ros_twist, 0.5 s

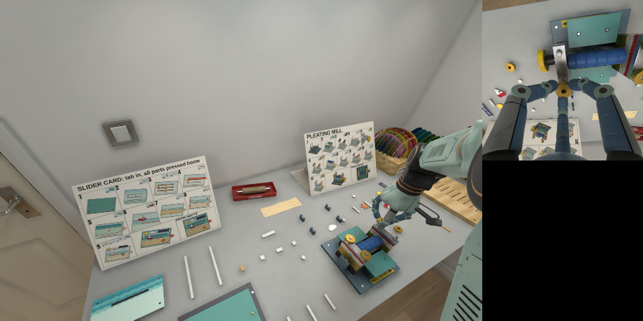R 380 -306 143, 0 0 -100, 34 94 0, 21, tips 0 -17 146, 17 9 146, -16 10 146. Base. Camera 62 202 668, 79 -8 -60, -10 -100 0

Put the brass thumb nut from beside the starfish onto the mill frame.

twist: {linear: {x: 0.000, y: 0.000, z: -0.025}, angular: {x: 0.00, y: 0.00, z: 0.00}}
gripper: {position: 0.006}
thumb: {thumb_x: 0.000, thumb_y: 0.000, thumb_z: 0.000}
index: {index_x: -0.002, index_y: 0.001, index_z: 0.001}
middle: {middle_x: 0.000, middle_y: 0.000, middle_z: 0.000}
cmd_vel: {linear: {x: 0.000, y: 0.000}, angular: {z: 0.000}}
